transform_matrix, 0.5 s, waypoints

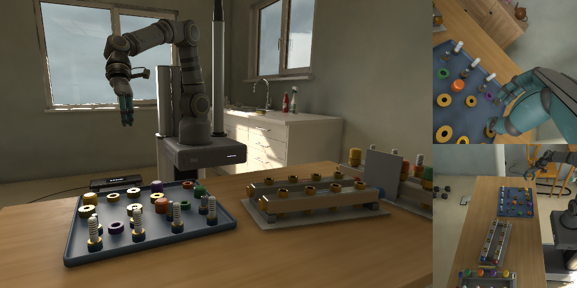R 352 -280 226, 0 0 -100, 100 -7 0, 29, tips 13 18 105, 20 60 105, 5 61 105. Base. Camera 1050 -328 307, -90 39 -21, 39 92 0
matrix: 0.066 0.998 0.003 0.352 0.998 -0.066 0.002 -0.280 0.002 0.003 -1.000 0.226; gripper: 0.029; thumb: 0.013 0.018 0.105; index: 0.020 0.060 0.105; middle: 0.005 0.061 0.105
base: 0.000 0.000 0.000

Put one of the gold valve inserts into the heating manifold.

matrix: -0.048 0.999 0.001 0.402 0.999 0.048 -0.005 -0.232 -0.005 0.001 -1.000 0.235; gripper: 0.030; index: 0.020 0.060 0.106; middle: 0.005 0.060 0.105
